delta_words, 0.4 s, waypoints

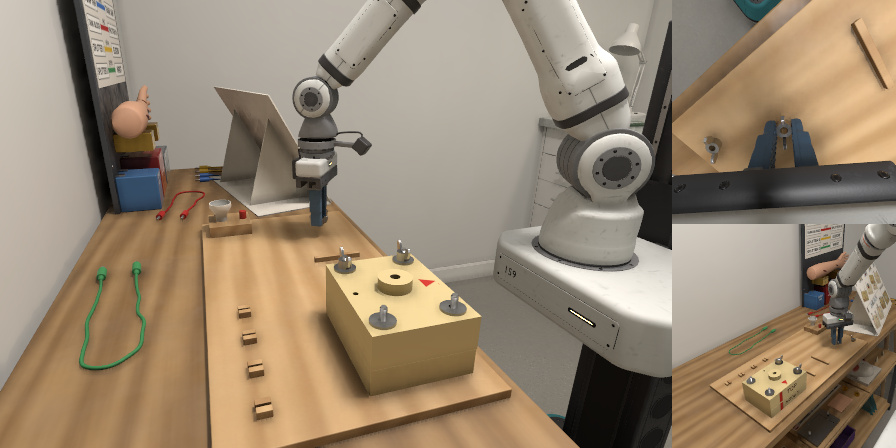R -34 281 784, 0 100 0, -27 0 -96, 16. Camera 328, 0 35 94, 100 0 0

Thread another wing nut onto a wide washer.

R right 29 up 29 near 72 ccw 28 close 8
